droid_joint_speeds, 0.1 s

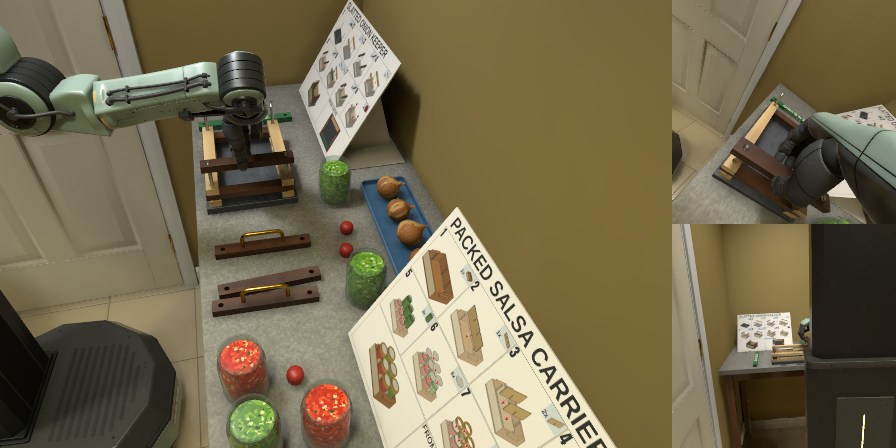R joints 7 23 79 38 -106 -91, 586 55 129, 0 0 -100, -6 100 0, 20, tips 20 37 148, 31 75 150, 9 77 149, -14 52 68. Torso joints 828. Base. Camera 651 -786 711, 12 72 -68, 99 -14 2

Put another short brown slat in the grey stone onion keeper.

[-0.01, 0.01, -0.21, -0.03, 0.16, -0.13, 0.96, 0.000, 0.000, 0.000, 0.000, 0.000, 0.000, 0.000, 0.000, 0.000, 0.000, 0.000, 0.000, 0.000, 0.000, 0.000, 0.00]
